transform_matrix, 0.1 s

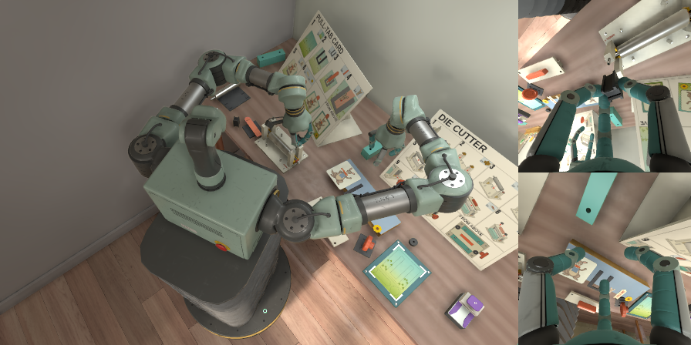R 497 -367 130, 0 0 -100, -51 -86 0, 66, tips 0 -41 146, 36 21 147, -35 20 147. L 395 -99 170, 1 -21 -98, 45 87 -18, 15, tips 0 31 149, 7 -4 146, -6 -4 146. Base. Camera -246 -273 1110, 43 23 -87, 45 -89 -1
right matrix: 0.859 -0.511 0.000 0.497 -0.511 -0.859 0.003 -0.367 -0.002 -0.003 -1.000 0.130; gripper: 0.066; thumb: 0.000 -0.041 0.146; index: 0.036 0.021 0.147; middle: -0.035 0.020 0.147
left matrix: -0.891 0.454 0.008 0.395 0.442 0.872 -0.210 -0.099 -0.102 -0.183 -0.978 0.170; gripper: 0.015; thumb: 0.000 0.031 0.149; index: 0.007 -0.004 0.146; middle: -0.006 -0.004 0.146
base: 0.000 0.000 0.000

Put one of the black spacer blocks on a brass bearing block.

right matrix: 0.859 -0.511 -0.001 0.497 -0.511 -0.859 0.002 -0.367 -0.002 -0.001 -1.000 0.130; index: 0.036 0.020 0.147; middle: -0.035 0.021 0.147
left matrix: -0.890 0.455 0.013 0.395 0.445 0.876 -0.188 -0.099 -0.097 -0.162 -0.982 0.163; gripper: 0.001; thumb: 0.000 0.027 0.148; index: 0.004 -0.002 0.144; middle: -0.004 -0.002 0.145
